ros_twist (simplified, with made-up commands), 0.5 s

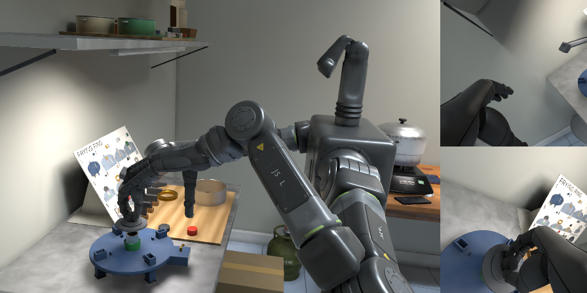R 553 59 1019, 0 1 -100, 87 -49 -1, 17, tips 15 29 124, 24 62 125, 5 60 126, -11 43 56, -22 42 51. L 372 363 1222, 30 0 -95, -95 0 -30, 96, tips 15 12 123, 21 -106 124, 4 -106 125, -13 -107 122, -28 -104 102. Base. Camera 182 963 1510, 13 -95 -28, -99 -16 5

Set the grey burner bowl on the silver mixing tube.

right_twist: {linear: {x: -0.004, y: 0.003, z: -0.013}, angular: {x: -0.07, y: 0.00, z: -0.15}}
right_gripper: {position: 0.002}
right_thumb: {thumb_x: 0.000, thumb_y: 0.000, thumb_z: 0.000}
right_index: {index_x: 0.000, index_y: 0.000, index_z: 0.000}
right_middle: {middle_x: 0.000, middle_y: 0.000, middle_z: 0.000}
right_ring: {ring_x: 0.000, ring_y: 0.000, ring_z: 0.000}
right_little: {little_x: 0.000, little_y: 0.000, little_z: 0.000}
left_twist: {linear: {x: 0.000, y: 0.001, z: 0.000}, angular: {x: 0.00, y: 0.00, z: 0.00}}
left_gripper: {position: 0.096}
left_thumb: {thumb_x: 0.000, thumb_y: 0.000, thumb_z: 0.000}
left_index: {index_x: 0.000, index_y: 0.000, index_z: 0.000}
left_middle: {middle_x: 0.000, middle_y: 0.000, middle_z: 0.000}
left_ring: {ring_x: 0.000, ring_y: 0.000, ring_z: 0.000}
left_little: {little_x: 0.000, little_y: 0.000, little_z: 0.000}
cmd_vel: {linear: {x: 0.000, y: 0.000}, angular: {z: 0.000}}
